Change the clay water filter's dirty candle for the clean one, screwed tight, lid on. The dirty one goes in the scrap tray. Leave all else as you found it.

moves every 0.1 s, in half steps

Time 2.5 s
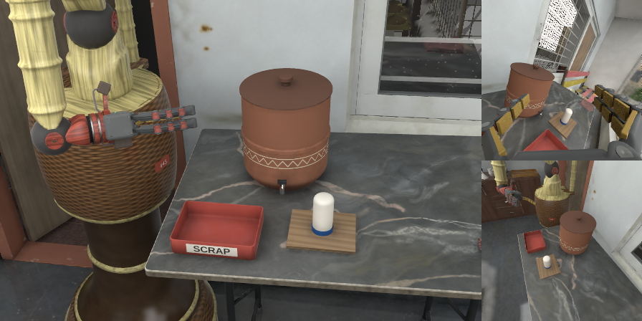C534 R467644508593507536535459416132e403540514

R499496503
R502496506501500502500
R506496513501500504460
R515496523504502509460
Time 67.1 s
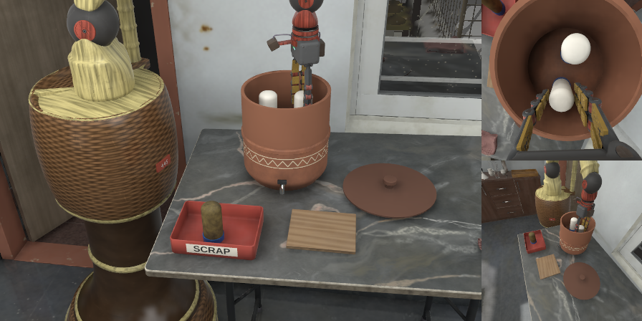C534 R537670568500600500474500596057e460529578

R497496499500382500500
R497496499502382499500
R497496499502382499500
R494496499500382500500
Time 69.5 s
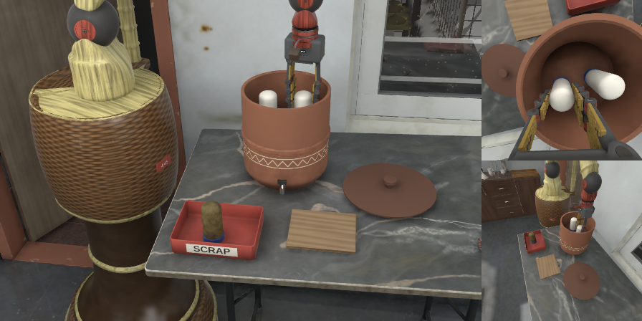C534 R537670568501600500410501544046e460529578

R494498499498618501500
R494498499500618500500
R494498499500618500500
R496498501501618502500
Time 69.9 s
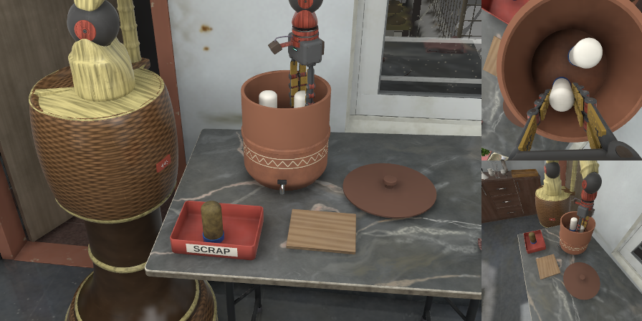C534 R537670568501600500473500596046e460529578

R496498501501618502500
R496498501501618502500
R496498501500618500500
R496498501500618500500
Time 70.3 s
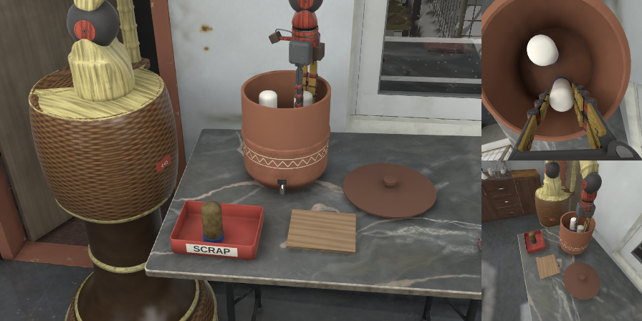C534 R537670568501600500553500585046e460529578

R496498501501620502500
R496498501501620502500
R496498501500618500500
R496498501498618501500
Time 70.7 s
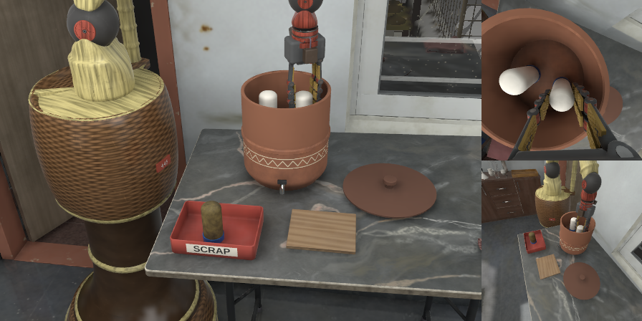C534 R537670568501600500596499528046e460529578

R496498501500618500500
R496498501501618502500
R496498501501618502500
R496498501501618502500
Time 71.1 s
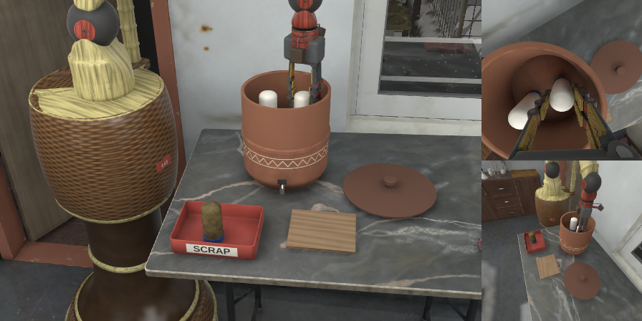C534 R537670568501600500579499439046e460529578

R497498499501618502511
R497498499501618502500
R497498499501612502500
R497498499501572502500
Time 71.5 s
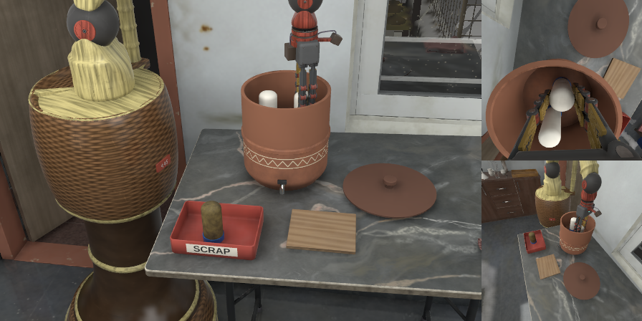C534 R537670568501600500520500402048e460529578

R497496499500530500500
hold
hold
hold
hold
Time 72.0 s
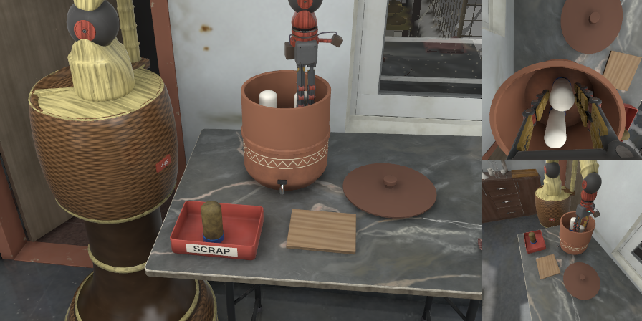C534 R537670568501600500506500400057e460529578

R497496499500452500500
R497496499500406500500
R497496499500384500500
R497496499500384500500
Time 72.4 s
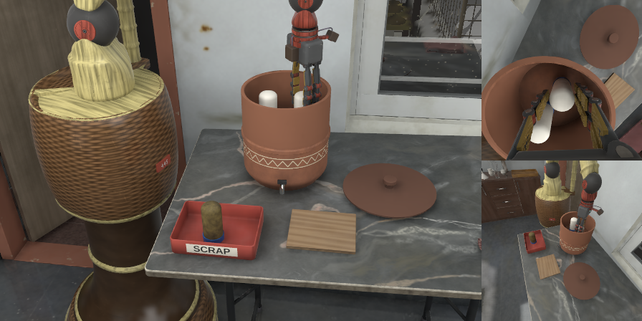C534 R537670568500600500555499416057e460529578

R497498499502382499500
R497498499503382501500
R496496498500382500500
R497496499500382500500
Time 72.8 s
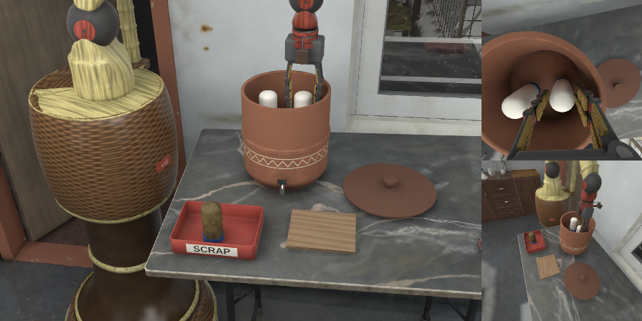C534 R537670568500600500599500484057e460529578

R497496499500382500500
R497496499500382500500
R497496499502382499500
R497496499502382499460
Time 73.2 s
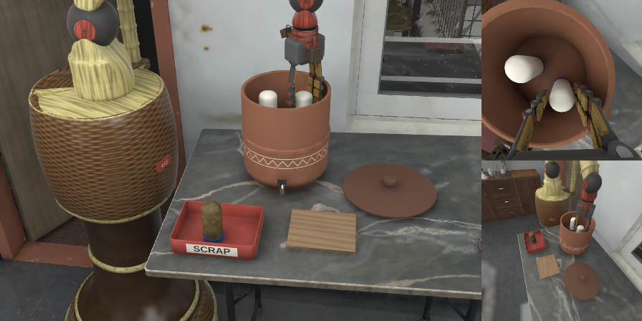C534 R537670568500600500584500554057e460529578

R496498498500382500460
R497498499500390500460
R497498499500428500500
R497496499500470500500
